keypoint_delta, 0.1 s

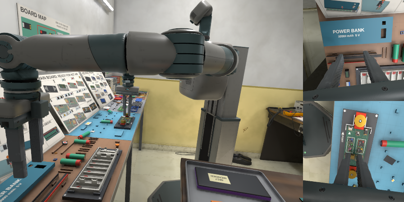R -126 299 958, 0 100 0, -100 0 4, 16. L -277 255 361, 0 100 0, -4 0 100, 50. Base. Camera 352, 2 21 98, 100 -7 0

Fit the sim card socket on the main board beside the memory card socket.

R473481467536499498462500502 L500500500 B500500500
